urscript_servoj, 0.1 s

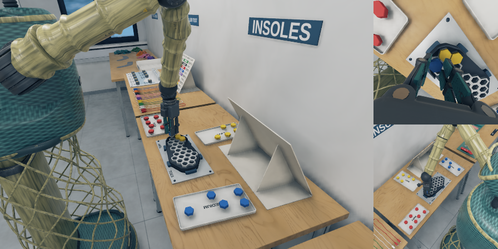R joints 118 20 33 123 92 38 -120, 566 -85 91, -1 0 -100, 47 -88 0, 29. Torso joints 807. Base. Camera 329 -1034 641, 28 84 -47, 94 -34 -4
servoj([2.0551, 0.3516, 0.5810, 2.1427, 1.6077, 0.6704, -2.0974])
rq_move(190)
set_torso([0.807])
set_base([0.000, 0.000, 0.0000])

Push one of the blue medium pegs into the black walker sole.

servoj([2.0503, 0.3534, 0.5756, 2.1414, 1.5992, 0.6664, -2.0956])
rq_move(214)
set_base([0.000, 0.000, -0.0001])
